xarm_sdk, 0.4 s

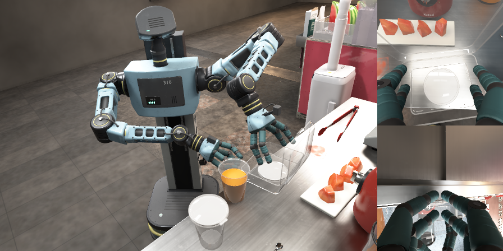R 439 311 893, 32 89 -32, -94 34 0, 2, tips 19 -9 131, 19 9 131, -19 10 131, -19 -9 131. L 507 428 989, 42 45 -79, 73 -69 0, 105, tips 19 61 131, 19 -61 131, -19 -61 131, -19 60 131. Camera 1189 284 1510, -84 -14 -52, -10 99 -10
right.set_servo_cartesian([439.3, 310.7, 892.5, 179.6, 71.6, -110.1])
right.set_gripper_position(18)
right.move_thumb(18.6, -9.3, 131.2)
right.move_index(18.6, 9.3, 131.1)
right.move_middle(-18.6, 9.6, 130.7)
right.move_ring(-18.6, -9.4, 130.8)
left.set_servo_cartesian([506.6, 427.5, 989.4, -179.7, -38.0, 46.3])
left.set_gripper_position(800)
left.move_thumb(18.6, 60.6, 131.0)
left.move_index(18.6, -60.8, 131.0)
left.move_middle(-18.6, -60.8, 131.0)
left.move_ring(-18.6, 60.5, 131.4)

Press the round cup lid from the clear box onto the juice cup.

right.set_servo_cartesian([439.4, 310.5, 892.5, 179.5, 71.6, -110.1])
right.set_gripper_position(17)
right.move_thumb(18.6, -9.0, 130.5)
right.move_index(18.6, 9.2, 131.4)
right.move_middle(-18.6, 9.7, 130.6)
right.move_ring(-18.6, -9.5, 130.8)
left.set_servo_cartesian([509.2, 429.1, 978.1, -179.7, -37.9, 46.3])
left.set_gripper_position(767)
left.move_thumb(18.6, 57.6, 132.0)
left.move_index(18.6, -56.8, 132.0)
left.move_middle(-18.6, -56.8, 132.0)
left.move_ring(-18.6, 57.5, 132.4)
